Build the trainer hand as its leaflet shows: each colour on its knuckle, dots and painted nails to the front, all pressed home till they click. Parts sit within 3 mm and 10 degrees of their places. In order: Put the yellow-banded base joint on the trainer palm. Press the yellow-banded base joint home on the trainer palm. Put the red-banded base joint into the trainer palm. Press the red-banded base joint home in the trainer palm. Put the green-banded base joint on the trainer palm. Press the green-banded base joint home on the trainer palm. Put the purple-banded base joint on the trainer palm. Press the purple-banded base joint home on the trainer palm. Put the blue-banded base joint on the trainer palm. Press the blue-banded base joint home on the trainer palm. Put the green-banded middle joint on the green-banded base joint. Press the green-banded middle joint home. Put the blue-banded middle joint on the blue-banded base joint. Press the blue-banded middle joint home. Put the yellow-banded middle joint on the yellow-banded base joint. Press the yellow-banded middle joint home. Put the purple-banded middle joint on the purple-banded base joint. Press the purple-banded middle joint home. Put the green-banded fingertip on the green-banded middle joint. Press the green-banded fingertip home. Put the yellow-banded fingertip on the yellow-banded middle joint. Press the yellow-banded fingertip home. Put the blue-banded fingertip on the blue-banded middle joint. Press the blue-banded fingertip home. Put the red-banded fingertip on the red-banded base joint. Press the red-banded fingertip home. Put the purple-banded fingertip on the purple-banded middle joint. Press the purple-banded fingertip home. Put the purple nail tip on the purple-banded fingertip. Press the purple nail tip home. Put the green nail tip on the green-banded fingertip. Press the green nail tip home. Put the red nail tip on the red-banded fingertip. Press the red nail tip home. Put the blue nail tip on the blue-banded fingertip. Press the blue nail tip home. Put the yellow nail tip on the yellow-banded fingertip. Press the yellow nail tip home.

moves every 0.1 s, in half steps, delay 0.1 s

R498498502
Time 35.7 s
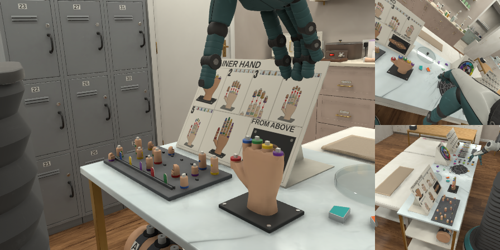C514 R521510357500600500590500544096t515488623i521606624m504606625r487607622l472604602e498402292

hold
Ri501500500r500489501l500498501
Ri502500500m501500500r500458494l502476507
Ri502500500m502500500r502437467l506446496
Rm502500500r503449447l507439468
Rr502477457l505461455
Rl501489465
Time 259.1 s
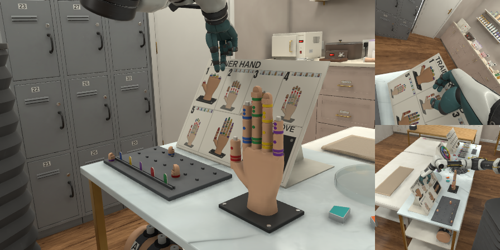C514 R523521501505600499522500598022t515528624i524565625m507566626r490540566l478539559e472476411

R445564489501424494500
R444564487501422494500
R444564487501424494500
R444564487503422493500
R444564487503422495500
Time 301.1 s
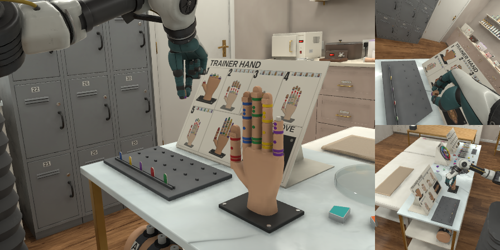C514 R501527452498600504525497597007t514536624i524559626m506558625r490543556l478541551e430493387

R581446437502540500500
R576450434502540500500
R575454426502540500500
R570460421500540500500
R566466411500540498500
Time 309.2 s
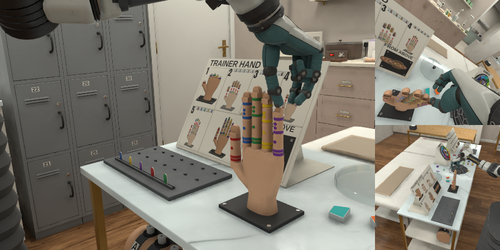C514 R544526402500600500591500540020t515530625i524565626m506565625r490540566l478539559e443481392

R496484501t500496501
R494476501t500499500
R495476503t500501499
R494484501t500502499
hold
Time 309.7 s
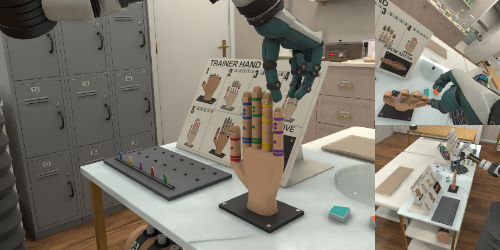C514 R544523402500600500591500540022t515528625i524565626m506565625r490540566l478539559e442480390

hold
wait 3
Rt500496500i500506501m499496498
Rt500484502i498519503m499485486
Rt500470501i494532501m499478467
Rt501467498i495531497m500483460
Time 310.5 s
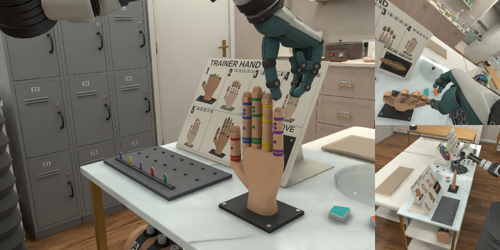C514 R544523402500600500591500540027t515523625i524573627m506559621r490540566l478539559e442480390

Rt500475496i494521495m501494469
Ri496510497
Rm501500495
Rm500501496
hold
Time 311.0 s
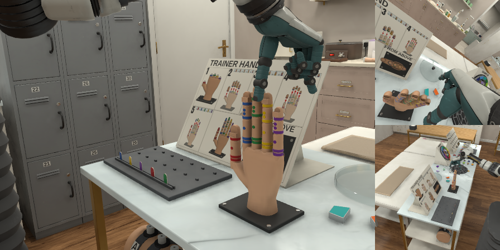C514 R544523402500600500591500540070t515489623i516605624m506543578r490540566l478539559e442480390

hold
Rm500500499
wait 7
R495472505t500514502i499486502
R492448512t500517502i499483502
R486428533502500500500t500515501i500485501
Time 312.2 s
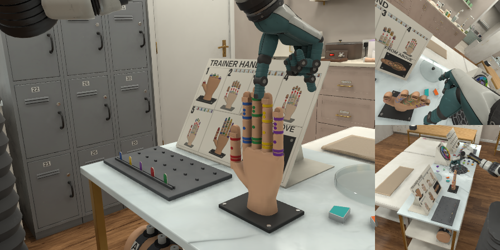C514 R544520403500600500591500541060t515495624i515597625m506543574r490540566l478539559e442480390

R479432557504498501500t500510500i500490500
R468452586506498501500t500509500i500490500
R459480602508498500500t500512500i500490500
R443514603508498500500t500510500i500489500
R431534592508498500500t500509500i500487500
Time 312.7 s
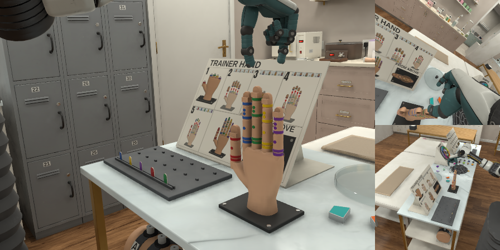C514 R538510420500600505591498541032t515514625i515579626m506543574r490540566l478539559e441481388

R418550578506496501500t500509500i500487500
R413558566508496500500t500510500i500493500
R410564557508496500500i500496499
R410566551508498500500t501505498i501492498m500500499r500500499
R409570547506498501500t500505500i500497500m500501500r500501500
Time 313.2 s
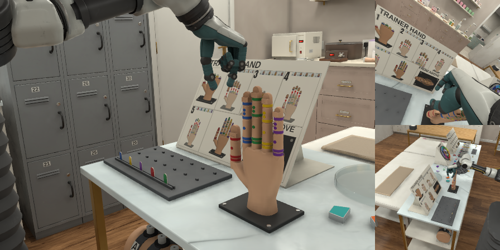C514 R518524438500599510590495543012t515527625i515565625m506543574r490540566l478539559e429491382

R409572545507498503500t500504499i500496499m500500499
R409572543509498502500t501509498i501493498m500500497r500501498l501500498
R409572543508498500500t500501500i500501500m500500501r500499500l501500500
R408574541508496500500r500499501
R408574541506496501500t499496501m500500502
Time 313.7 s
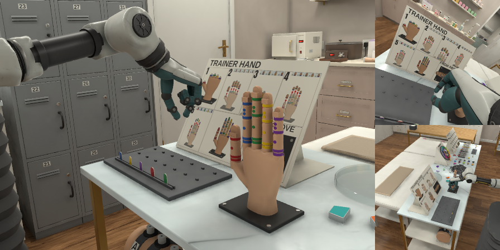C514 R496542449500599517589493544003t516534624i516559624m506544573r490540565l479539558e412503381

R410572541506498501500
R411572543506498501500
R424564536506498501500
R437556529506498501500
R457544521
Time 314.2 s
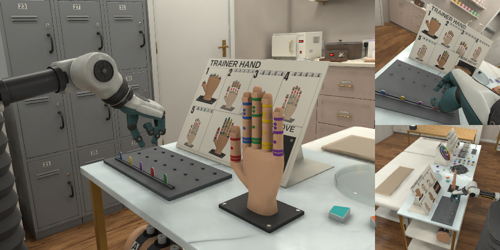C514 R475559458499598522589491546007t515531624i516562625m506544574r490540566l479539559e390516390

R472534514
R487518509
R495508503
R498502502
hold
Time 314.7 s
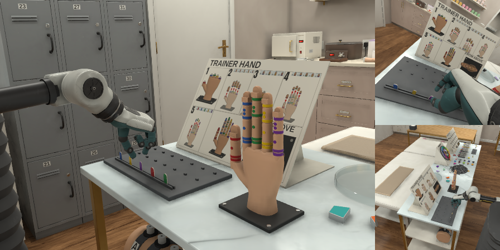C514 R470566460498597523588491546007t515531624i516562625m506544574r490540566l479539559e382518395

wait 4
R503498504
hold
hold
hold
R500498502
hold
hold
R500508502
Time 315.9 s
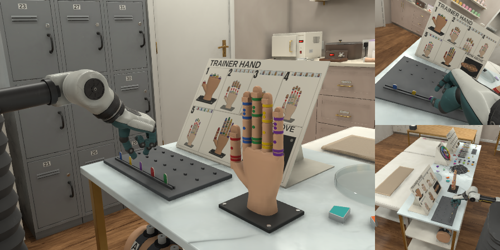C514 R471566460498597523588491546007t515531624i516562625m506544574r490540566l479539559e383518395

R500518502
R500524502500502500500
R498524502
R498518502
R500512502
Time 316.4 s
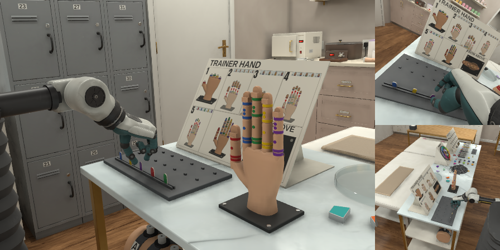C514 R471570460498597523589491545007t515531624i516562625m506544574r490540566l479539559e382519397

hold
hold
hold
Rt500505500i500497500
hold
Ri500496500
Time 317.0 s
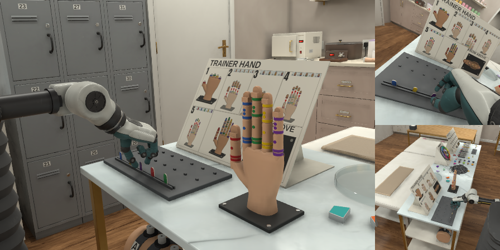C514 R471572460499597523589491545006t515532624i516562625m506544574r490540566l479539559e382519398

Rt500504500i500496500
Ri500496500
Rt500504500i500496500
Rt500504500i501496500
Rt500504500i501496500
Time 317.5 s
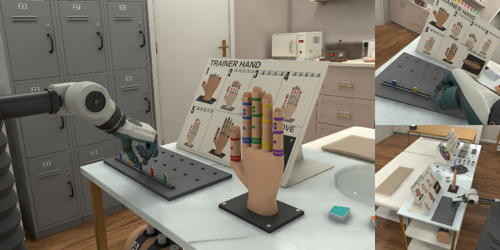C514 R471572460499597523589491545000t515538624i516556625m506544574r490540566l479539559e382519398

hold
Rt500503499i500496499r500500499
Rt501507497i501492497m500500497r500500497l500500498
Rt501509496i501490496
Rt501511496i502490496m500500497r500500497l500500497
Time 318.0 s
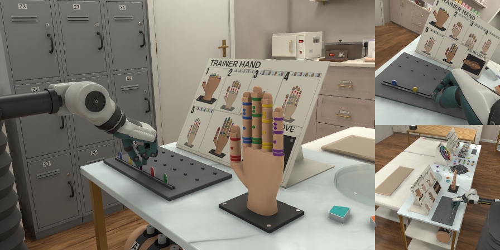C514 R471572460499597523589491545000t515540624i516553626m506544574r490540565l479539559e382519398

Rm500500497r500500497
Rm500500497r500500497l501500498
Rt501510497m500500497r500500497l501501498
hold
Rm500500497r500500497l500500498
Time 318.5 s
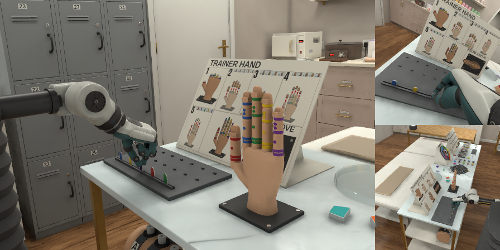C514 R471572460499597523589491545000t515541624i517553625m506544568r490540560l479540555e382519398

hold
Rm500500497r500501498l500500498
R498490502
R498482502m500501498r499501499l500501499
R498470502
R500464500t502510497m500501498r499501499l500501499
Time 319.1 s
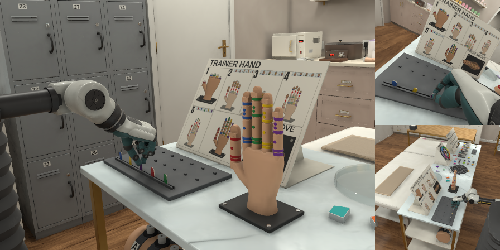C514 R471570460499597523589490545000t515541624i517553625m506544564r490540558l479540552e382519397

R500458500
R500458502
R499470504r500502499
hold
hold
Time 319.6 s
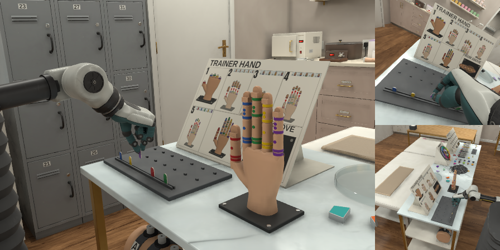C514 R471562460499597523589490545000t515541624i517553625m506545562r490542556l478541551e383518394

hold
R513480493
R528460486
R550442476502498500500
R563436469
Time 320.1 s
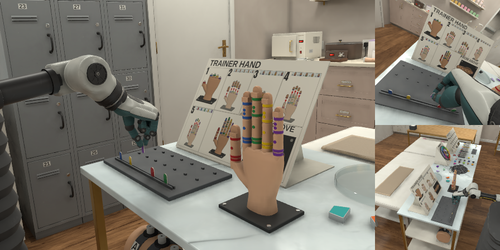C514 R474557459499597523589490545000t515541624i517553625m506545562r490543556l478541551e386517391

R576428462500498500500
R580422459
R583420459500498500500
R585420458
R585420456500498500500
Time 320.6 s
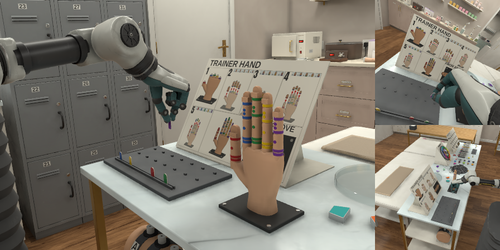C514 R493540448498597524588490547000t515541624i517553625m506545562r490543556l478541551e408501376

R583420457
R583420457500498498500
R585422454
R584422450
R583424445500498500500
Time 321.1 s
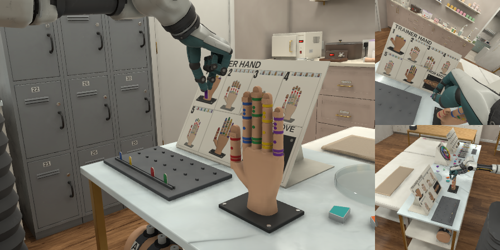C514 R514522437498597524587490548000t515541624i517553625m506545562r490543556l478541551e426480369

R577430437
R574436430
R567446417500498500500
R557462407
R542488396
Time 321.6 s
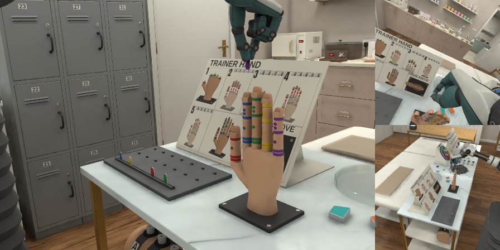C514 R533507419497597524586490549000t515541624i517553625m506545562r490543556l478541551e436473374

R528514396500498498500
R516540417
R509554445
R501552475
R498538490
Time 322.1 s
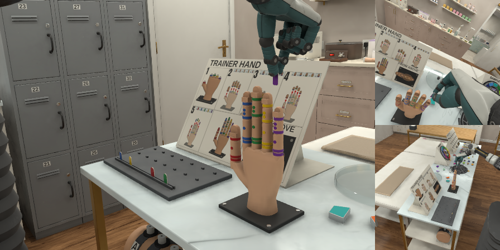C514 R540514400497597525586489550000t515541624i517553625m506545562r490543556l478541551e440470378

R496520499
R496508501
R496500501
hold
hold
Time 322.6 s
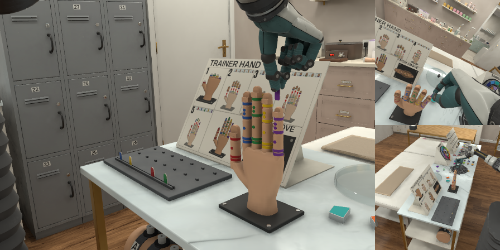C514 R540519399498597524586489550000t515541624i517553625m506545562r490543556l478541551e441472381

hold
hold
hold
R492494502
R490494502
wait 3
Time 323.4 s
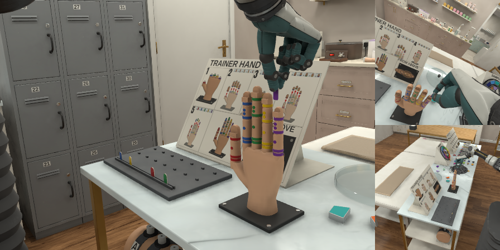C514 R539519399498597524586490550000t515541624i517553625m506545562r490543556l478541551e440472379

hold
hold
Rt503510496i501491497
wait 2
R496500501498496502500
R496508503497494505500
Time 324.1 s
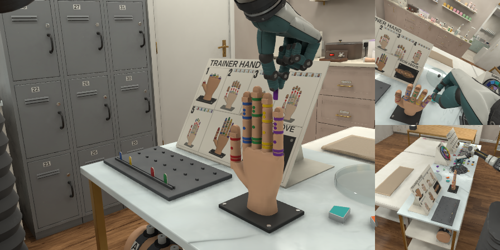C514 R539519399498597524586489550000t516541624i517553626m506545562r490543556l478541551e440472379

R496514503
R495516505
R496512503
R497508505
R499502504
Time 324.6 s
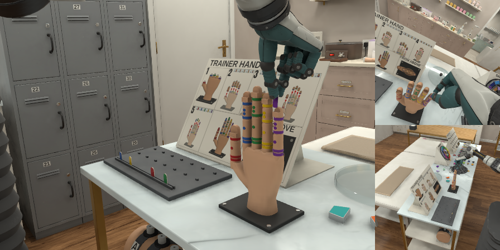C514 R539522399495597523585492553000t516541624i516553626m506545562r490543556l478541551e443473384

R499500504
R498500502
R496502503
R494504501
R492504502t501510497
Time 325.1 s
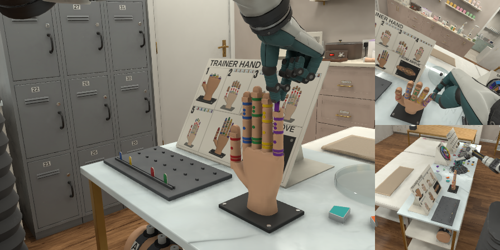C514 R540524399495597523585492553000t516541624i516553626m506545562r490543556l478541551e444474386

R492502500
hold
hold
hold
Rt501505498i501495498
Rt500499500i500499500
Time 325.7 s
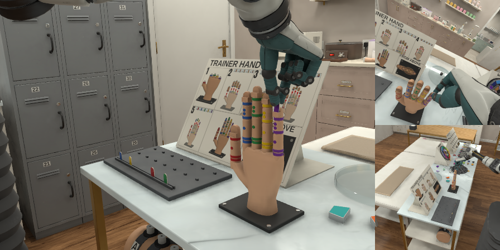C514 R540525399495597523585492553000t516541624i516553626m506545562r490543556l478541551e444474386

Rt500498500i500502500
Rt500496500i499504500
Rt500491500i499509499m500500502r500499502l500499501
Rm500497504r500497503l501497503
Rm500500505r500498506l500498505
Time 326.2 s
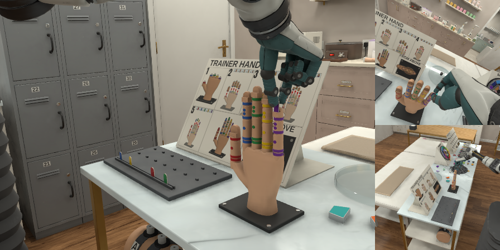C514 R540525399495597523585492553000t516536624i516558625m507545563r490543556l478541551e444474386

Rt499498500m500498505r500499504l500499503
R495488503m500500507l500500502
R496476503i500499500m500500505r500500502l501500502
R497470507494496499500m500501504
R500474512482492502500r500500502
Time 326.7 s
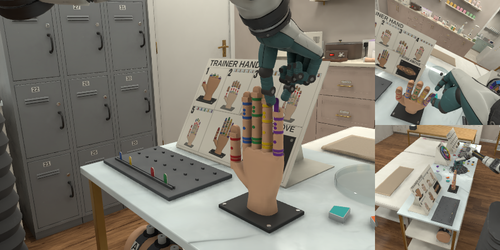C514 R540524399495597523585492553007t515531624i515564625m507543572r490540562l478539556e444474386

R504482518470488502500m500500502r500500502l500500502
R508490521466488503500r500500502
R508496519468488502500r500500502l500500502
R504498518474490503500
R500498512482494502500
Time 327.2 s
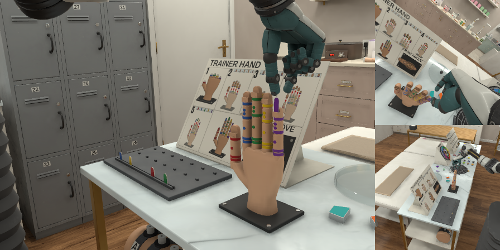C514 R542521402492600502580505560007t515531624i516563625m507543574r490540565l478539559e449473396

R497500505
R494504499
R494506499
R494508501
R495508503
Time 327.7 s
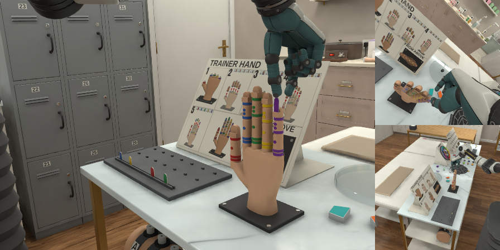C514 R543522403491599493578511562007t515531624i516563625m507543574r490540566l478539560e450473400

R494512501
R494516501
R494518501
R494520501
Rt502498501
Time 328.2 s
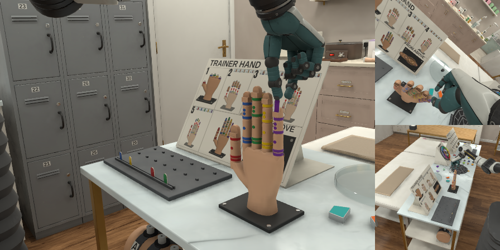C514 R543523403492599493578511561005t514532624i516563625m507543574r490540566l478539560e451473401

hold
hold
R495510505t502497502
R495502505t502496502
R495492503
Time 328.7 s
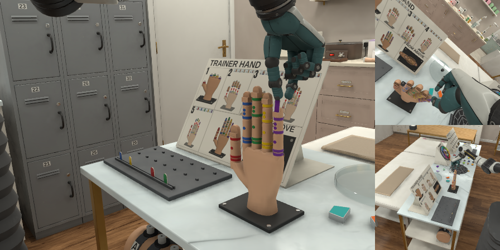C514 R543523402492599493578511561005t514533624i516563625m507543574r490540566l478539560e451473402

R495480505t502497501
R493460516502500498500
R490448533t500500499
R482456561503502495500t499501499
R475478587505504495500t499502499
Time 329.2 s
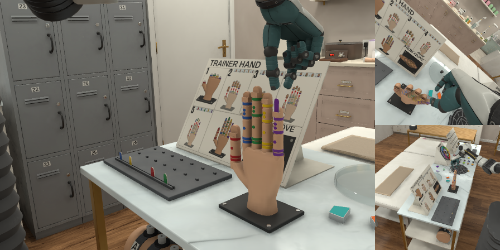C514 R543518405492599494578510562009t516529625i516563625m507543574r490540566l478539560e449474399

R457512590505506493500t499501500
R440538577507506493500
R424558558507506494500
R417564545507506494500
R413570536507506494500
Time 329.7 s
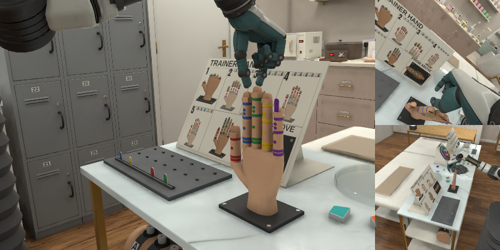C514 R532522424497600498581504558007t515531625i516563625m507543574r490540566l478539560e438486390

R413572532507506493500
R414572528507506493500
R413572526505506493500
R415574523505506495500
R417574523505506495500
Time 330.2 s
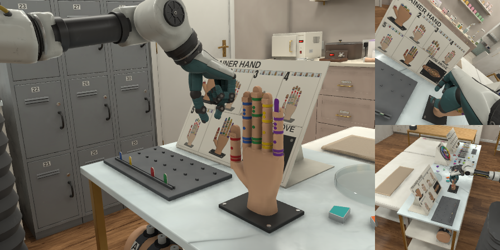C514 R512540432503600502584496554007t515531625i516563625m507543574r490540566l479539560e420494376

R417576523505506493500
R417574523505506493500
R427566521505504493500
R440556518503504495500
R460544512
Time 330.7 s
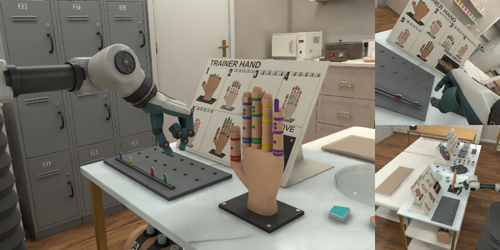C514 R492558437509599506586489549007t515531625i516563625m507543574r490540566l479539560e401505377

R477530509
R489518506
R496508503500500500500
hold
hold
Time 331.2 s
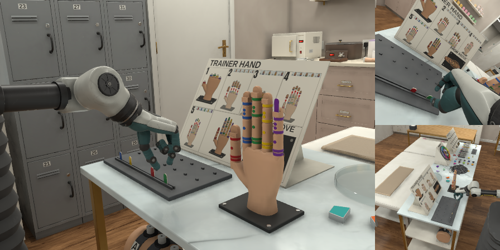C514 R487565439510599507587488548007t515531625i516563625m507543574r490540566l479539560e393510381

hold
hold
R500498502
R503500504
R505500503
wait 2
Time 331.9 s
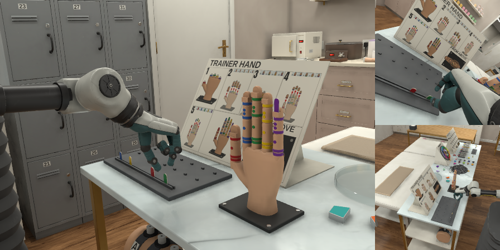C514 R487566439510599507587488548007t515531625i516563625m507543574r490540566l479539560e394510382

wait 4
R498506502502500498500
R500516500
R500524500502500498500
R500524502
R498518502
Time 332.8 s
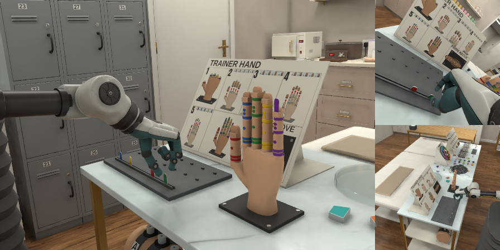C514 R487569439512599508586486548007t515531625i516563625m507543574r490540566l479539560e393511383

R498510502
R500504502
hold
hold
R498496502
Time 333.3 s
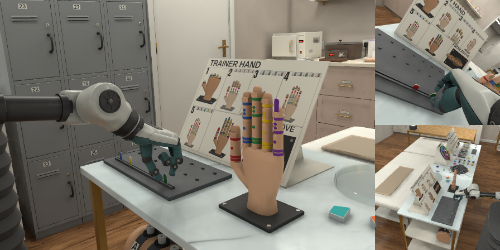C514 R487572439512599508587486548007t515531625i516563625m507543574r490540566l479539560e392512385

hold
Rt500505500i500497501
hold
Rt500505500i501495500
Rt500505500i501493500
Rt500505500i501493500
Rt499505500i500494500
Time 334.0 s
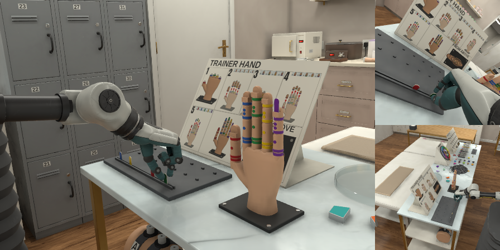C514 R487572439512599508587486548000t515537625i516557626m507543574r490540566l479539560e392512385

Rt499505500i500495499
Rt500505498i501493498m500500499
Rt502509496i502490496m500500497r500500497l501501498
Rt502511496i502488496
Rt501512496m500500497r500500497l501500497
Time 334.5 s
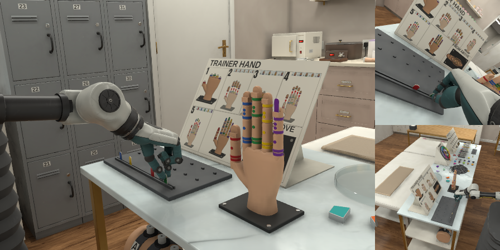C514 R487572439512599508587486548000t515540624i517552626m507543572r490540564l479539558e392512385

Rm500500497r500500497l500500498
Rt501511496m500500497l500500498
Rm500500497r500500497l500500498
hold
Rm500500497r500501497l500501498
hold
Rm500500497r500501498l500501498
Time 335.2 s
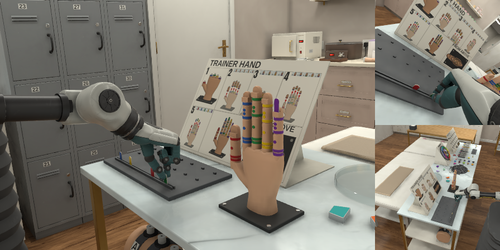C514 R487572439512599508587486548000t515540624i517551626m507543566r490541559l479540554e392512385

R500492502
R500486502m500501498r500501498l500501498
R498478502
R498474500
R498462500
